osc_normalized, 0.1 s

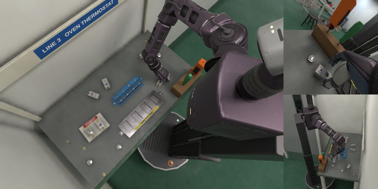R 202 -263 877, 0 0 -100, -96 27 0, 48, tips 13 9 105, 20 70 105, 5 70 105, -9 34 56, -18 33 50. Base. Camera 275 194 1824, 1 -32 -95, -97 -23 6

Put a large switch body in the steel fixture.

[-0.003, 0.007, -0.013, 0.000, 0.000, 0.000, -0.20, 0.000, 0.000, 0.000, 0.000, 0.000, 0.000, 0.000, 0.000, 0.000, 0.000, 0.000, 0.000, 0.000, 0.000, 0.000, 0.000, 0.000, 0.000]
